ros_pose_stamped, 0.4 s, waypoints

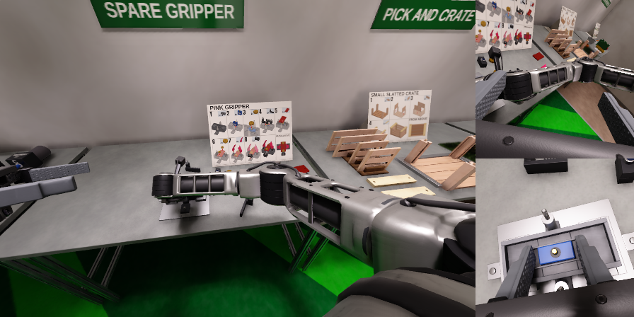R 586 -31 52, 61 -21 -76, -32 -95 0, 48. L 408 128 341, 15 -97 -20, -90 -22 37, 110. Base. Camera 118 -37 525, 71 -34 -61, -43 -90 0
right_pose: {position: {x: 0.5857, y: -0.0307, z: 0.0516}, orientation: {x: 0.927, y: -0.153, z: 0.338, w: 0.057}}
right_gripper: {position: 0.0482}
left_pose: {position: {x: 0.4082, y: 0.1283, z: 0.3410}, orientation: {x: 0.677, y: -0.379, z: 0.391, w: 0.495}}
left_gripper: {position: 0.1100}
base: {forward: 0.0000, left: 0.0000, turn_left: 0.000}

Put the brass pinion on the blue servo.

right_pose: {position: {x: 0.5943, y: -0.0654, z: 0.1040}, orientation: {x: 0.935, y: -0.099, z: 0.338, w: 0.036}}
right_gripper: {position: 0.0480}
left_pose: {position: {x: 0.4084, y: 0.1282, z: 0.3410}, orientation: {x: 0.677, y: -0.379, z: 0.391, w: 0.495}}
